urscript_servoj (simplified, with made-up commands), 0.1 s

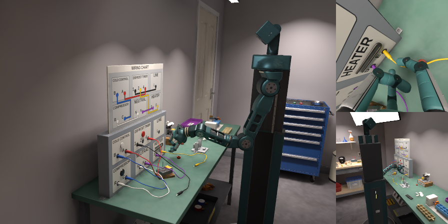R joints 69 11 99 -28 -37 -161, 208 -532 930, -5 -60 -80, -16 79 -59, 30, tips 0 29 106, 18 10 153, -17 10 152. Torso joints 711. Base. Camera 1639 91 1504, -89 -40 -21, -42 91 3
servoj([1.2060, 0.1976, 1.7202, -0.4934, -0.6518, -2.8056])
rq_move(204)
set_thumb([0.000, 0.029, 0.106])
set_index([0.018, 0.010, 0.153])
set_middle([-0.017, 0.010, 0.152])
set_torso([0.711])
set_base([0.000, 0.000, 0.0000])

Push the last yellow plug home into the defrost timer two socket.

servoj([1.1798, 0.0227, 1.8809, -0.6835, -0.5205, -2.6046])
set_index([0.017, 0.010, 0.152])
set_base([0.000, 0.000, 0.0002])
